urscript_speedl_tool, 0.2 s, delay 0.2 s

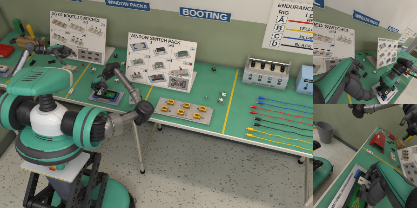R -414 1310 1265, -3 99 -13, -95 1 30, 9, tips 18 30 107, 18 62 109, 6 45 63, -10 43 56, -22 42 51. L -575 1133 1376, 69 57 -44, -54 -1 -84, 48, tips 15 -4 124, 15 -90 125, 6 -43 74, -10 -40 66, -22 -39 60. Base. Camera 1338, -4 75 66, 100 6 0

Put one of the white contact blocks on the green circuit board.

speedl(in_tool([0.000, 0.000, 0.000, 0.00, 0.00, 0.00]), a=5) # right
rq_move(220) # right
set_thumb([-0.001, -0.012, 0.001]) # right
set_index([0.000, 0.010, 0.000]) # right
set_middle([0.000, 0.000, 0.000]) # right
set_ring([0.000, 0.000, 0.000]) # right
set_little([0.000, 0.000, 0.000]) # right
speedl(in_tool([0.000, 0.000, 0.000, 0.00, 0.00, 0.00]), a=5) # left
rq_move(126) # left
set_thumb([0.000, 0.000, 0.000]) # left
set_index([0.000, 0.000, 0.000]) # left
set_middle([0.000, 0.000, 0.000]) # left
set_ring([0.000, 0.000, 0.000]) # left
set_little([0.000, 0.000, 0.000]) # left
set_base([0.000, 0.000, 0.00])
